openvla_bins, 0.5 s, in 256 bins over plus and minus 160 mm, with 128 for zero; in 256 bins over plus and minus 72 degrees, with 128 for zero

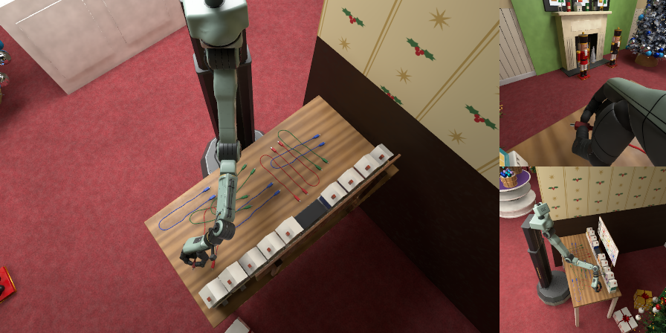R -242 425 1366, -8 83 55, -97 -20 16, 0, tips 22 40 128, 24 67 131, 8 52 78, -13 49 70. Base. Camera 1485, -4 -38 -92

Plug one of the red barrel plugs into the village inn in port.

91 54 92 114 132 151 0 129 133 126 130 124 126 128 130 127 127 130 127 128 128 128
